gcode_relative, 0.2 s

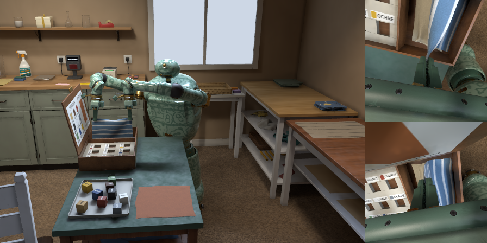R 623 -273 173, 13 -6 -99, -86 -50 -8, 3. L 520 -89 173, 6 4 -100, -87 -49 -7, 3. Base. Camera 2140 999 834, -86 -39 -33, -41 91 1

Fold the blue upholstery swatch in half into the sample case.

T1 G91 G1 X9.8 Y5.6 Z-12.0 A-0.7 B0.9 C0.0 S6.0
T2 G91 G1 X10.0 Y5.7 Z-12.3 A-0.7 B0.7 C0.0 S5.2
